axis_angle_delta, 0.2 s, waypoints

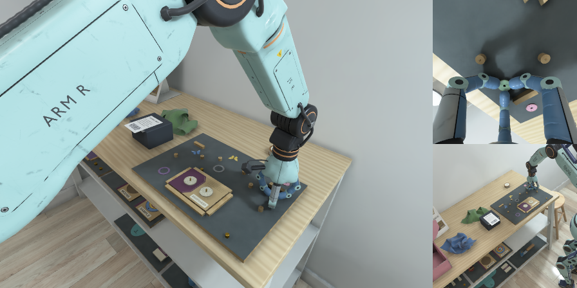R 493 -232 14, 0 1 -100, 100 3 0, 18, tips 0 -18 132, 14 8 132, -15 8 132. Base. Camera 3 -250 483, 78 31 -54, 39 -92 3

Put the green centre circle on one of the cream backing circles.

position: -0.1 0.2 1.8; rotation: -0.01 -0.01 1.00 0.5; gripper: 0.3; thumb: 0.0 0.4 -0.2; index: -0.5 -0.3 -0.4; middle: 0.7 -0.3 -0.4
base: 0.0 0.0 0.0
